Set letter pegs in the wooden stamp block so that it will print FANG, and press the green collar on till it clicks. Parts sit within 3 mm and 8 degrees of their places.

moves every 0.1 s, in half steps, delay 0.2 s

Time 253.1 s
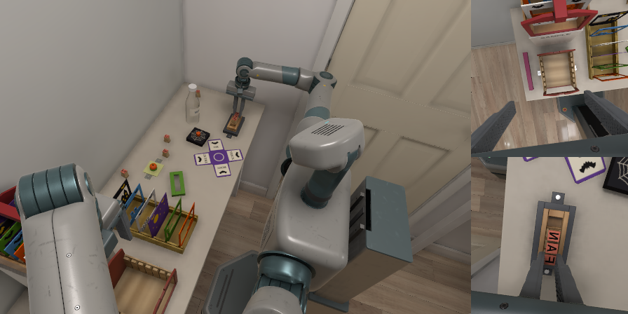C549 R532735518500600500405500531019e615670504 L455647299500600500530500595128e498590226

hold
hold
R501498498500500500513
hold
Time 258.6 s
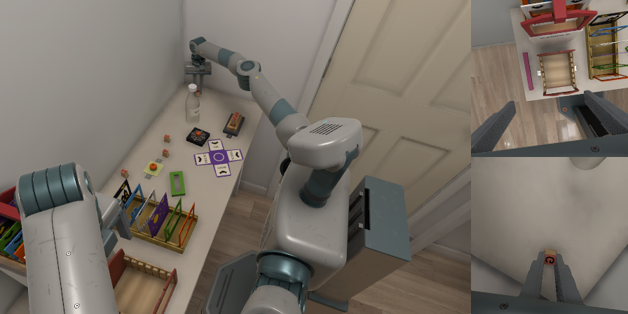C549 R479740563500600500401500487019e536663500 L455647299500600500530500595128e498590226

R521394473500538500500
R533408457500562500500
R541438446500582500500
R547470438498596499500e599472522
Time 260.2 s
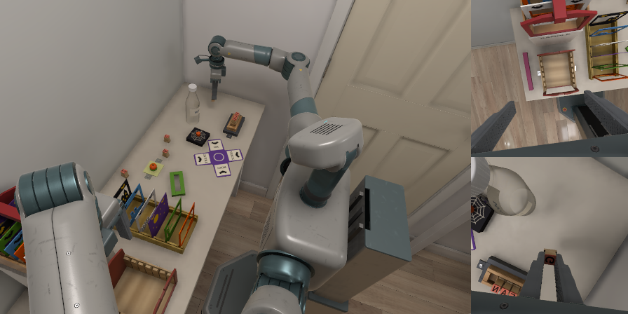C549 R503722532500600500512500599019e585655509 L455647299500600500530500595128e498590226

R550496435498604499500
R548496436497606500500
R550496435497606500500
R548496436500604500500
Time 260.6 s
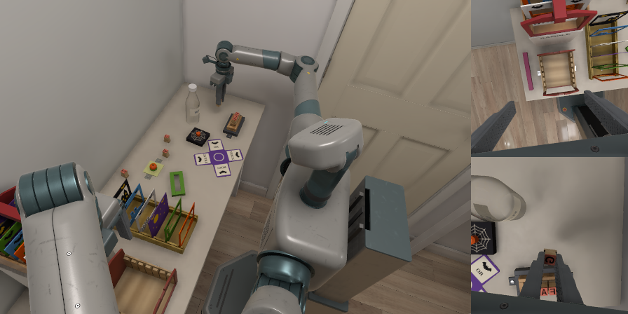C549 R511722522500600500563500578019e595658508 L455647299500600500530500595128e498590226

R550496435498604499500
R547496435498604499500
R548498436498604499500
R544500438500598500500
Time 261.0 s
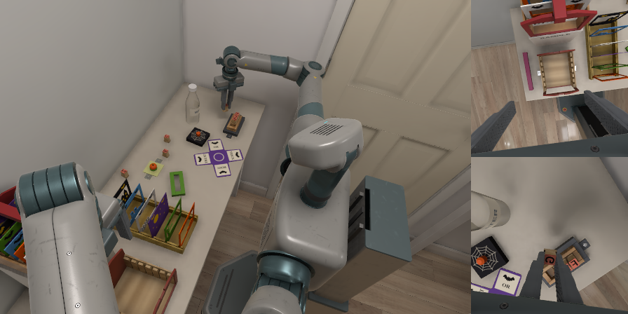C549 R518721512500600500595500532019e603663507 L455647299500600500530500595128e498590226

R542504444500590500500
R534512455498572499500
R525518467498552499500
R515518481498530499500
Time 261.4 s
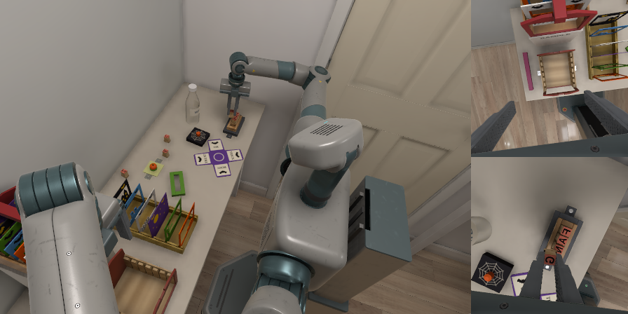C549 R525722503500600500598500483019e609666506 L455647299500600500530500595128e498590226

hold
hold
hold
hold
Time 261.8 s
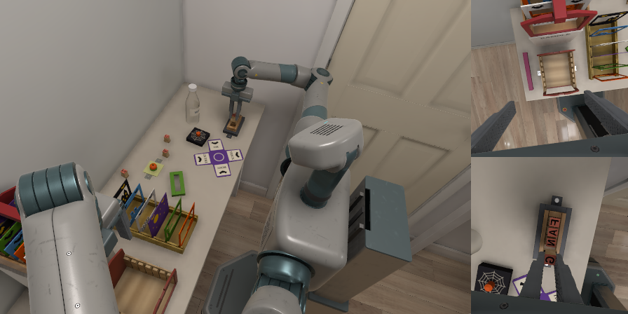C549 R526725501500600500595500470019e610667505 L455647299500600500530500595128e498590226

hold
R502502497
R501506498
R501510498
R500512497
R500512497
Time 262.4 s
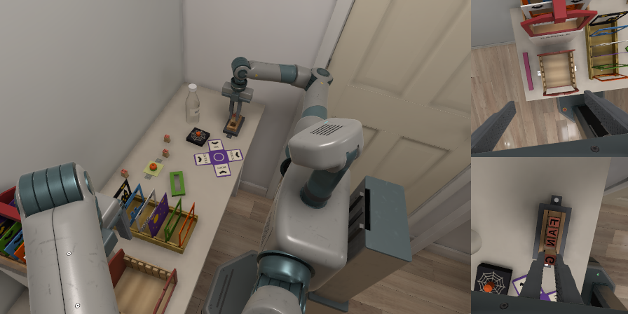C549 R526726501500600499595500470019e610667505 L455647299500600500530500595128e498590226

R501512498
R501512498
R502512497
R502512497
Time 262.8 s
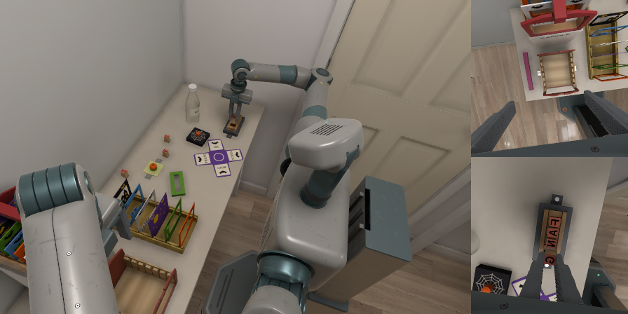C549 R526728501500600499595500470019e611667505 L455647299500600500530500595128e498590226

R501512498
R501512498
R501512498
R501512498
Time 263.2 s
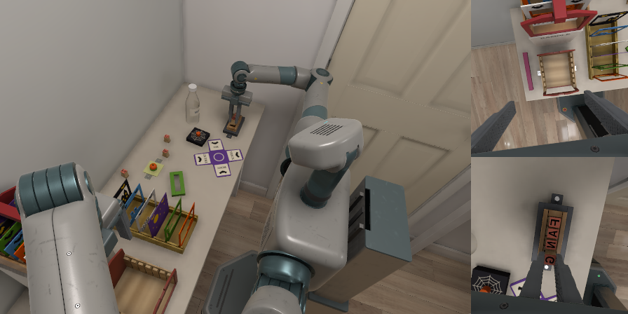C549 R526730501500600500595500470019e611667505 L455647299500600500530500595128e498590226

R501512498
R501512498
R501512498
R501512498
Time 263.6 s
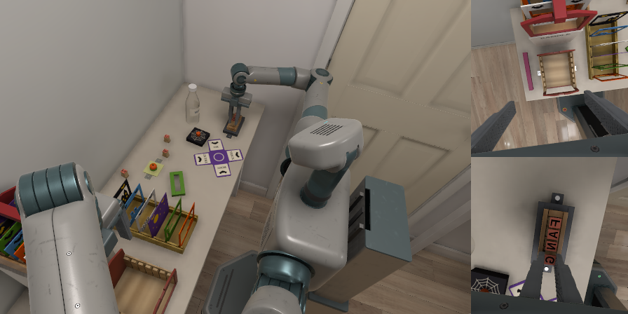C549 R526732501500600499595499470019e611667505 L455647299500600500530500595128e498590226

R502512497
R502512497
R502512497
R501510498
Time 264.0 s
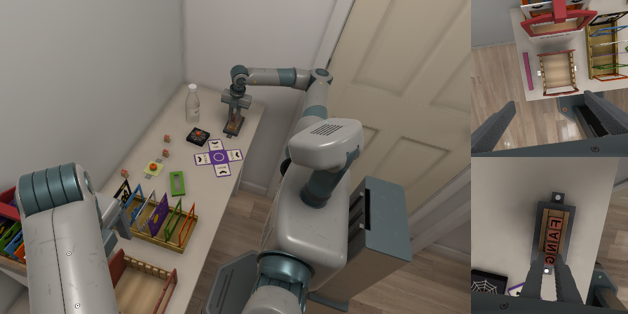C549 R526735501500600499595500470019e611668505 L455647299500600500530500595128e498590226

hold
R501498498500500500500
hold
hold
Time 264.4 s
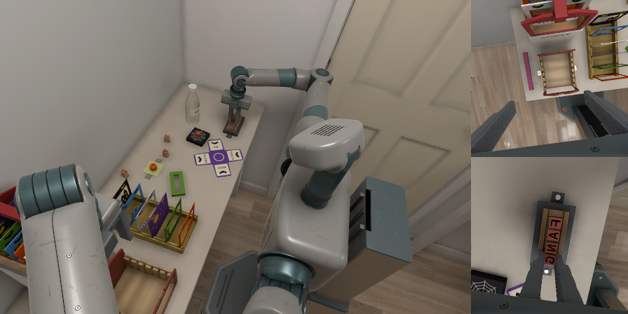C549 R526735501500600500595500470019e611668505 L455647299500600500530500595128e498590226

hold
hold
hold
R502498497500502500513
hold
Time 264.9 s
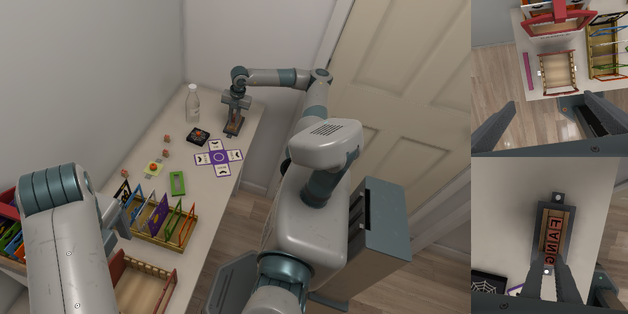C549 R526735501500600500595500470019e611668505 L455647299500600500530500595128e498590226

hold
R501498498
R501488498
R501470498
R492446487500498500503
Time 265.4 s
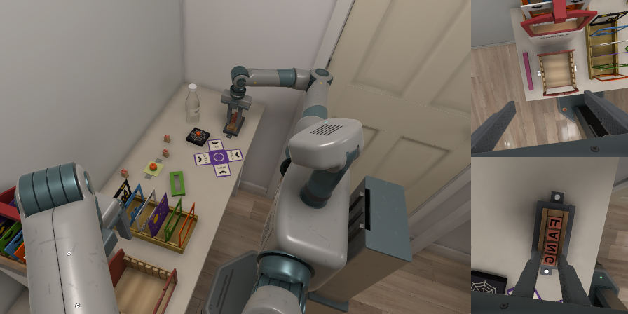C549 R526735501500600500595500469032e611668505 L455647299500600500530500595128e498590226

R478424463500492500500
R456422432500488500505
R435440398500482500500
R418466373500478500506
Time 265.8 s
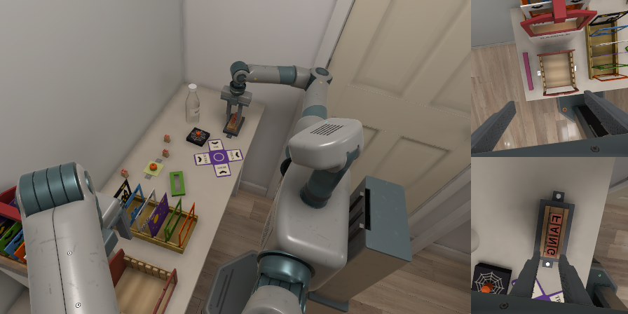C549 R524725497500600500596500472040e608665506 L455647299500600500530500595128e498590226

R411488359498474499500e364438517
R407496354498474499505
R407500351498474499500
R407500351499474502506
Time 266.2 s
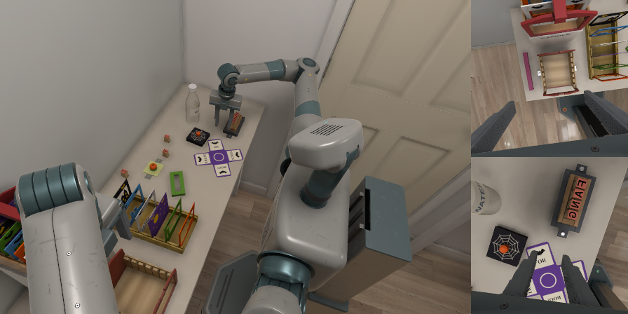C549 R510722477500600500599500484051e588656509 L455647299500600500530500596128e498590226

R405502350499474502500e326442478
R405504350499474502505
R405502350497474500500
R405504350497474500506
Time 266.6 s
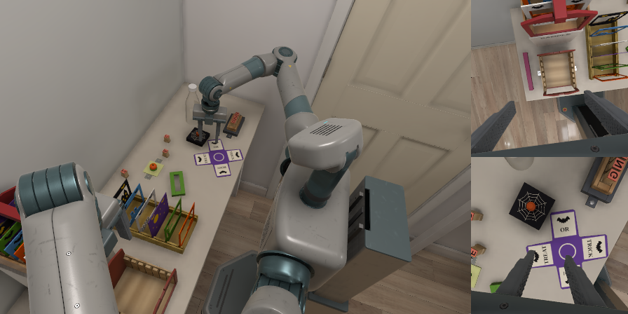C549 R495722454500600501600500498062e561647506 L455647299500600500530500595128e498590226

R405504350497474500500e323470426
R409512355499474502504e332480417
R416528366499476502500e347496417
R431544390499480502500e374510424
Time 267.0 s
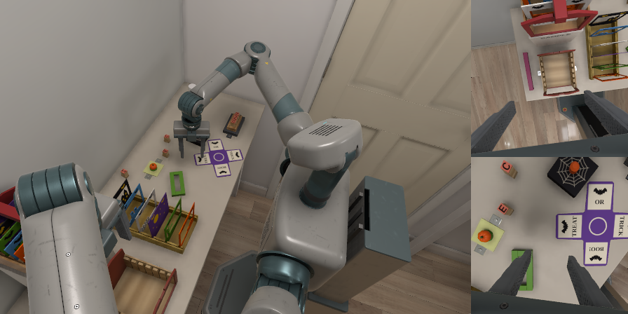C549 R480723432501600500599499512072e532642496 L455647299500600500530500595128e498590226

R454556425e413524446
R475552461e450526470
R491536486e478522489
R498516496499498502500e494516501
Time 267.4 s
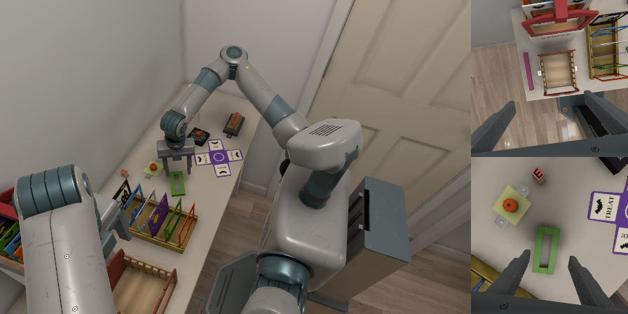C549 R471730417501600501598499521072e516644486 L455647299500600500530500595128e498590226

Re497510500
hold
hold
hold
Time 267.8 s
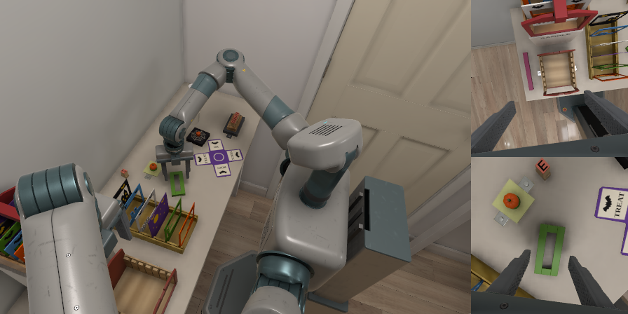C549 R470733417501600500598499522072e515645486 L455647299500600500530500595128e498590226

hold
hold
R502500504
hold
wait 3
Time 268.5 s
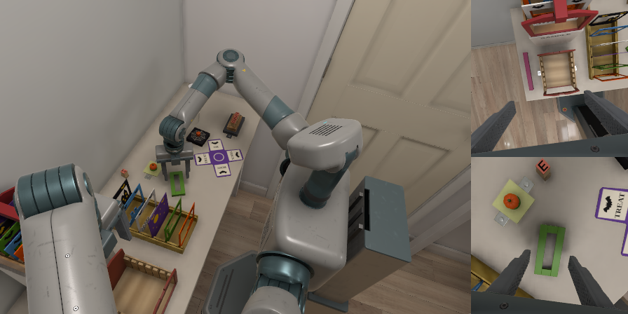C549 R470733417501600500598499522072e515646486 L455647299500600500530500595128e498590226

R502514501
R502532501
R502548501
R502554501
R502550501
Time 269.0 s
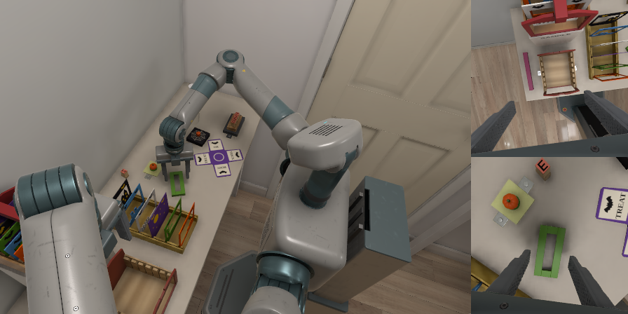C549 R470735417501600500598499522072e515648486 L455647299500600500530500595128e498590226

R502540501
R503524500
hold
hold
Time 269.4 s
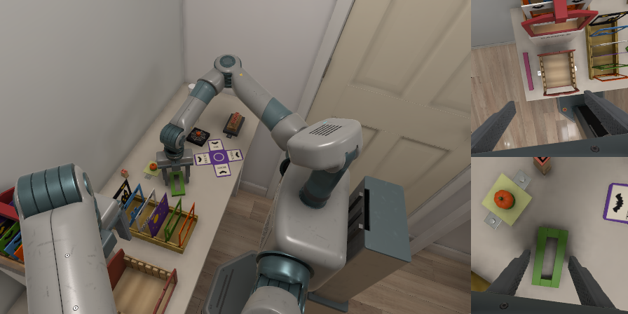C549 R470743417501600500598499522072e514653486 L455647299500600500530500595128e498590226

hold
R502500501499500502460
R502500501499500502460
R502500501500500500460
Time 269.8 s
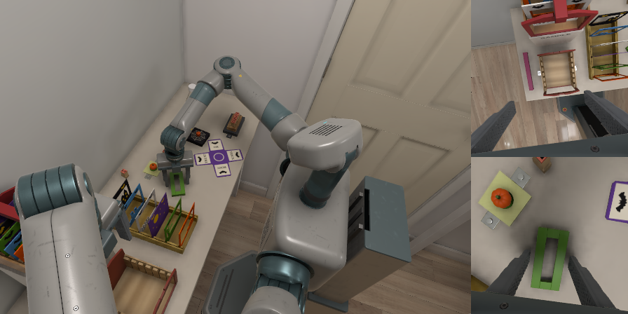C549 R470744417501600500598499522072e514653486 L455647299500600500530500595128e498590226

R503498500500500500490
R503498500500500500490
R503498500500500500490
hold
hold
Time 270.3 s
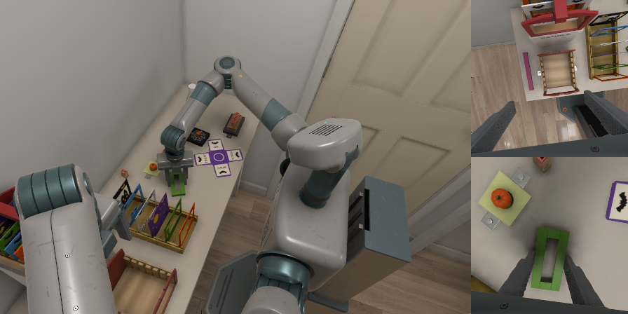C549 R470744417500600500598500522053e514653486 L455647299500600500530500595128e498590226

R500474500e501480498
R502446501
R506408509500502500500
R517386523500504500500
R541392559500510500500
R564416594500516500500e613464563
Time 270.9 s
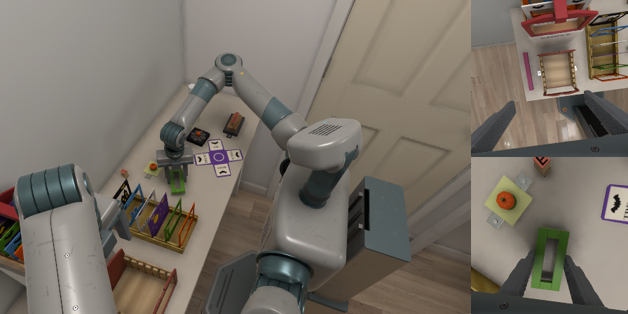C549 R470736418500600500598500521053e517646487 L455647299500600500530500595128e498590226

R581450625500520500500e643490579
R590474639500522500500e659508578
R594488644501522498500e666526573
R595494645501524498500e671534562
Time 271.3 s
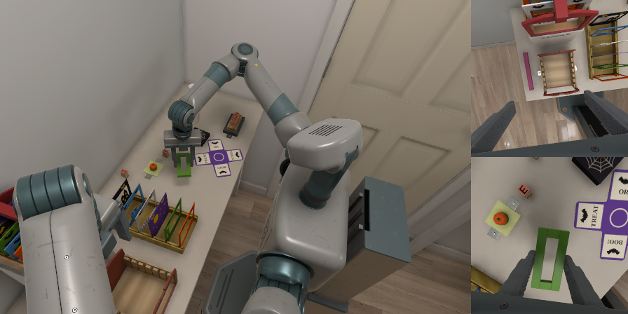C549 R479723432500600500599500513053e537643498 L455647299500600500530500595128e498590226

R595496645501524498500e671542550
R595496645501524498500e672546538
R595496645501524498500e669550526
R595496645501524498500e663550514
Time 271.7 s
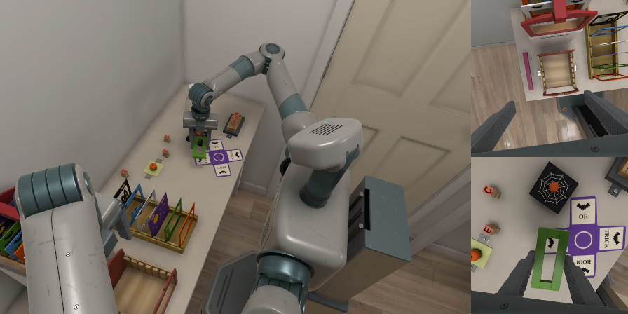C549 R494722455500600499600500500053e565649507 L455647299500600500530500595128e498590226

R595496645503524500500
R595496645503524500500
R595496645503524500500
R595498645501524498500
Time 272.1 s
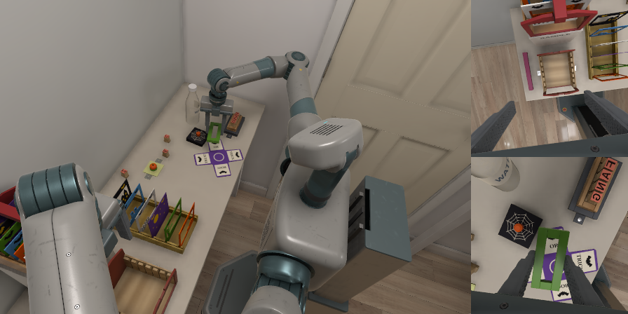C549 R508722478500600499599500487053e591657509 L455647299500600500530500596128e498590226

R589506638501522498500
R580518623501520498500
R559530590503516500500
R539538557
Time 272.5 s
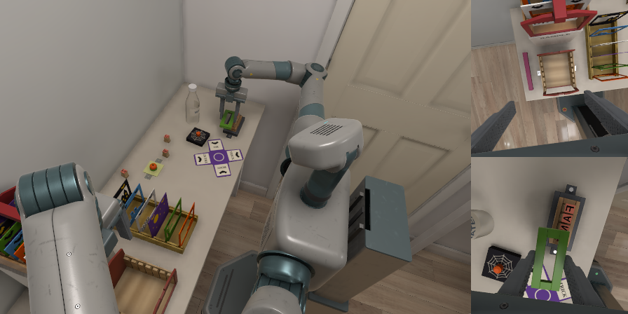C549 R523722500500600499597500475053e609666506 L455647299500600500530500595128e498590226

R518530529
hold
R503504502
hold
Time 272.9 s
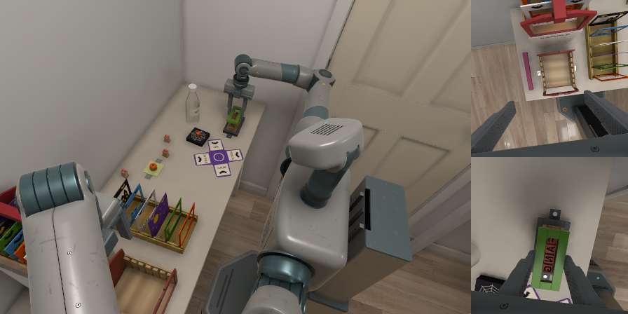C549 R529728510500600499595500470053e613668504 L455647299500600500530500595128e498590226

hold
hold
hold
hold
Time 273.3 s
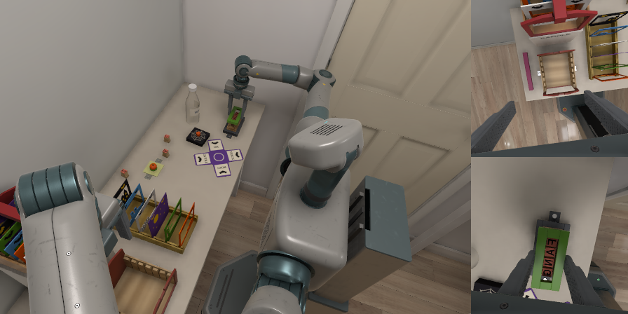C549 R529728510500600500595500470053e614668504 L455647299500600500530500595128e498590226

R498496496
R499496494
hold
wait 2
R500498497
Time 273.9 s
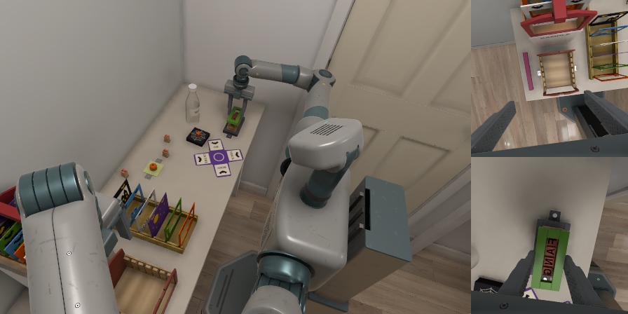C549 R529728510500600500595500470053e613668504 L455647299500600500530500595128e498590226

R501502498
R501506498
R501510498
R501512498500502500500
R501512498
R501512498
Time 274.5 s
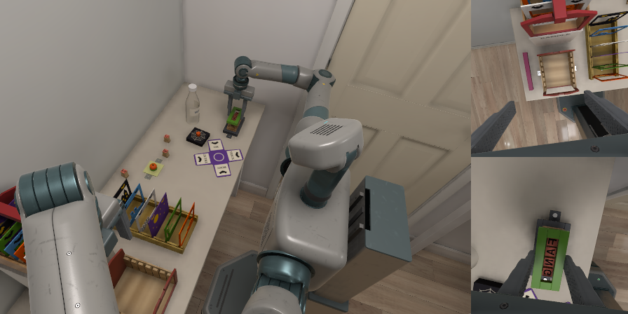C549 R529729510500600500595500470053e613668504 L455647299500600500530500595128e498590226

R502512497
R502512497
R502516497
R501498498
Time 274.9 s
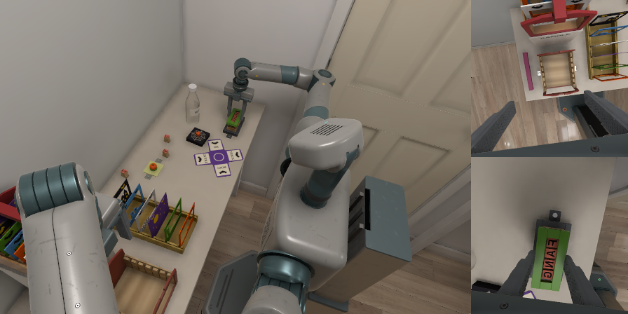C549 R529731510500600499595500469053e613668504 L455647299500600500530500595128e498590226

hold
hold
hold
hold
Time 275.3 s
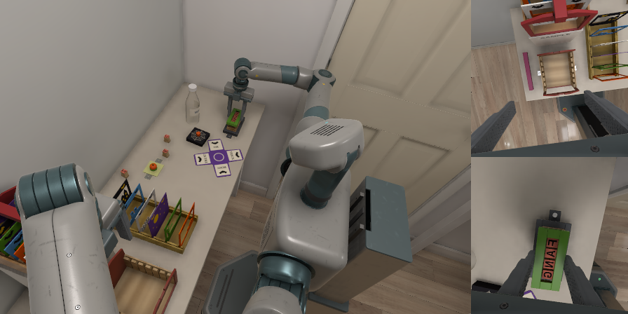C549 R529731510500600499595500469053e613668504 L455647299500600500530500596128e498590226

hold
R502498497
R502496497500498500500
hold
R502500497
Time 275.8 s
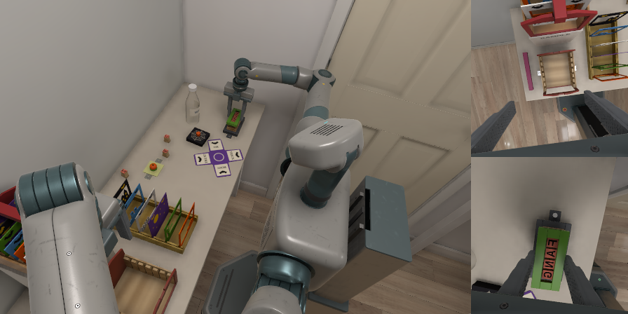C549 R529731510500600499595500469053e613668504 L455647299500600500530500595128e498590226

R502504497
R501510498
R501512498
R501512498
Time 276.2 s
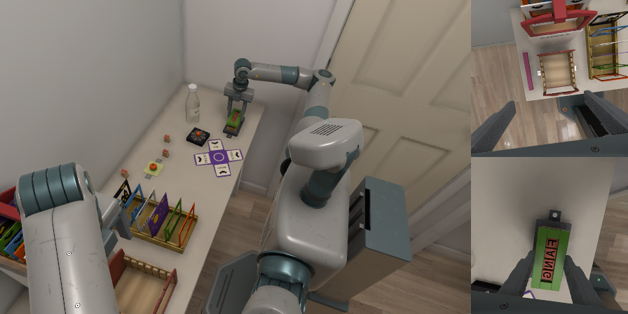C549 R529732510500600499595500470053e614668504 L455647299500600500530500595128e498590226

R501512498
R501510498
R501512498
R501512498
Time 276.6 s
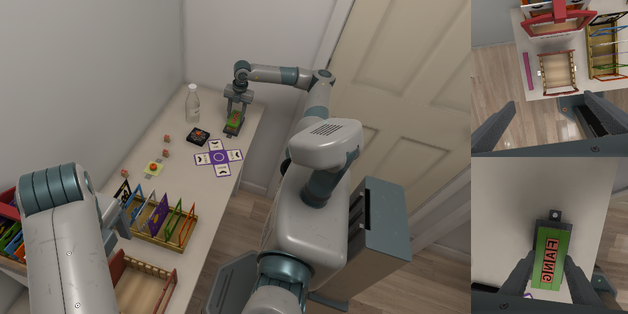C549 R529734510500600499595500470053e614668504 L455647299500600500530500595128e498590226

R501512498
R501510498
R502510497
R502512497
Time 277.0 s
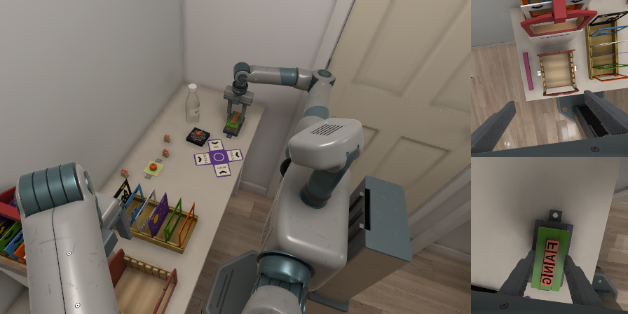C549 R529736510500600499595500470053e614668504 L455647299500600500530500595128e498590226

R502512497
hold
hold
R501498498
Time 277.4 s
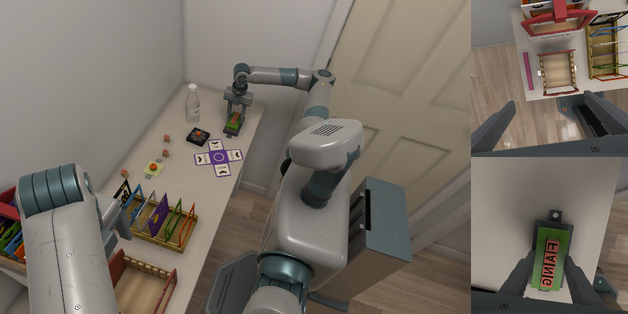C549 R529737510500600500595500470053e613668504 L455647299500600500530500595128e498590226

hold
hold
hold
hold
hold
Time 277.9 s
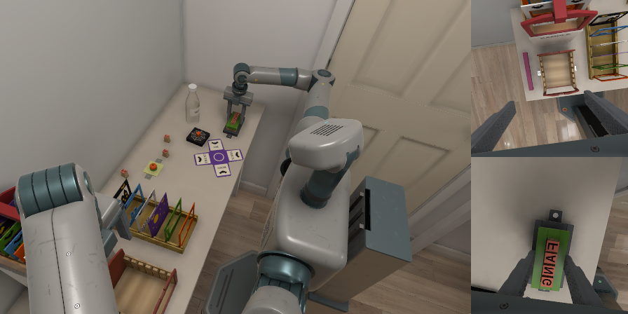C549 R529737510500600500595500470053e613668504 L455647299500600500530500595128e498590226

R502504497
R502510497
R502514497
R502518497
R502520497
hold
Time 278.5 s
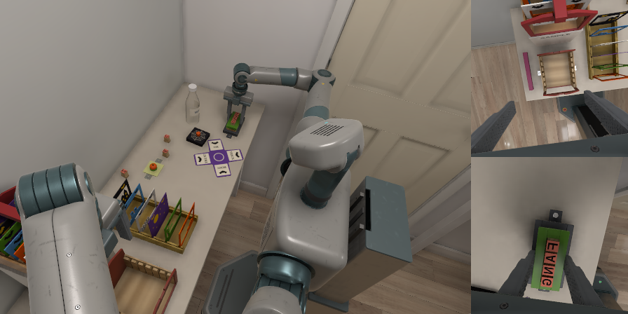C549 R529737510500600500595500470053e613668504 L455647299500600500530500595128e498590226

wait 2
R502510497
R502502497
R502500497
R502500497500500500510
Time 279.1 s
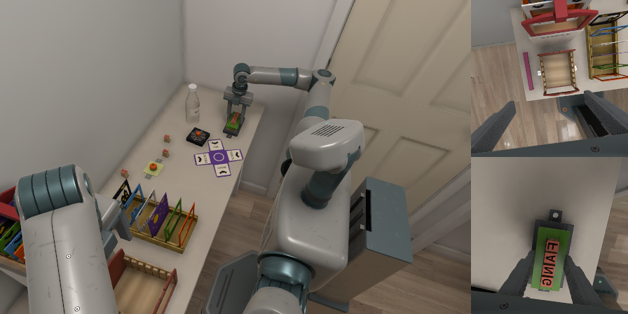C549 R529737510500600500595500470053e613668504 L455647299500600500530500595128e498590226

R502500497500500500505
R501496498
R501484498
R501476498
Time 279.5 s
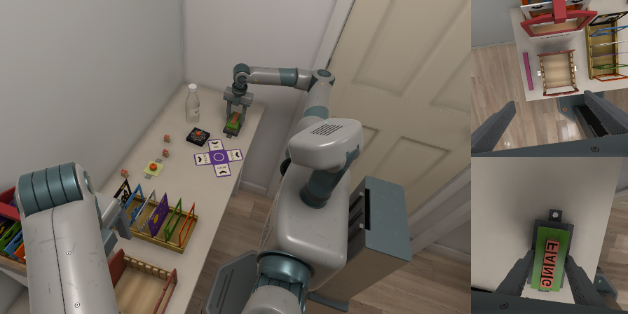C549 R529737510500600499595499470058e613668504 L455647299500600500530500596128e498590226

R501472498
R501472498
hold
R501488498500500500467
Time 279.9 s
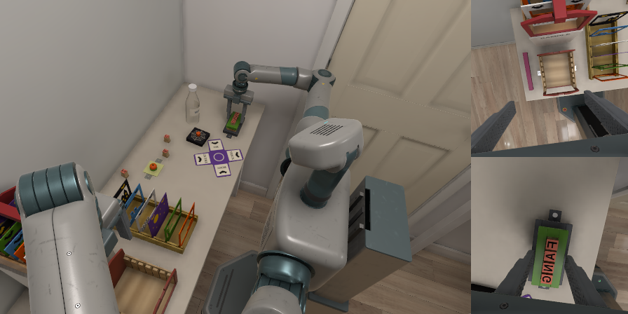C549 R529734510500600499595500470058e614668504 L455647299500600500530500595128e498590226

R501496496
R501500496
hold
hold
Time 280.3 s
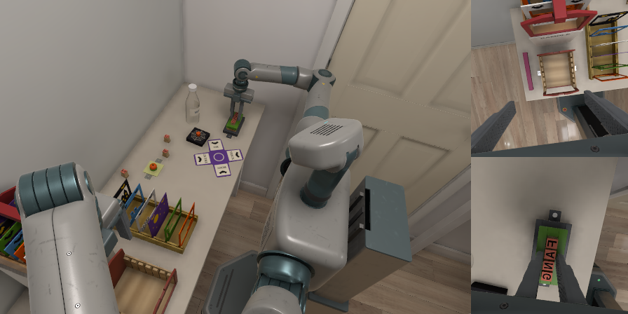C549 R529733510500600499595500470025e613668504 L455647299500600500530500595128e498590226

R501506498
R501512498
R501518498
R501520498
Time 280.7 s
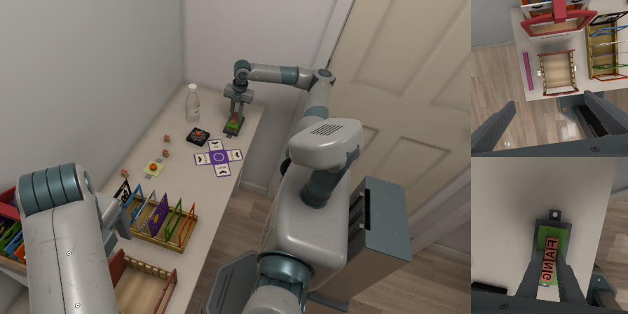C549 R529734510500600499595500470025e613668504 L455647299500600500530500595128e498590226

R501522498
R501530498500500500500
R501538498
R501544498
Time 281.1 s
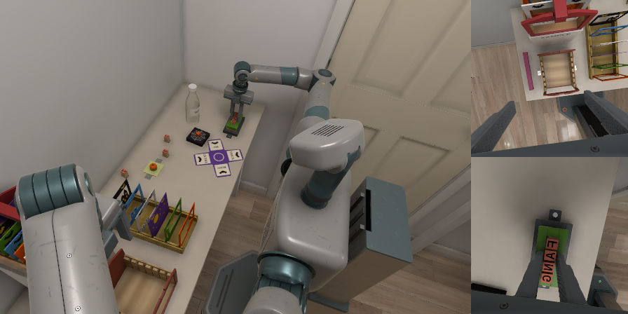C549 R529734510500600500595500470025e613667504 L455647298500600500530500595128e498590226

hold
hold
hold
hold
